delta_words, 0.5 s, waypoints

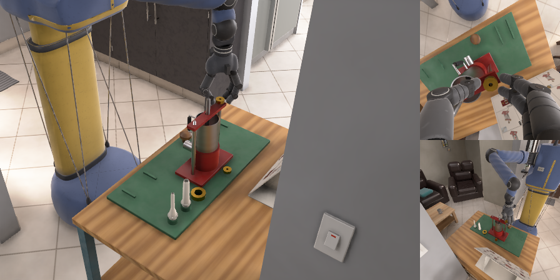R 76 890 1332, 1 100 2, 91 -2 41, 36, tips 0 -30 176, 15 29 178, -15 28 178. Base. Camera 2030, 3 63 78, 100 -5 0

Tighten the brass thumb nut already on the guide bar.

R right 2 up 1 near 2 ccw 57 open 1t500501500i500499500m500500500 B500500500
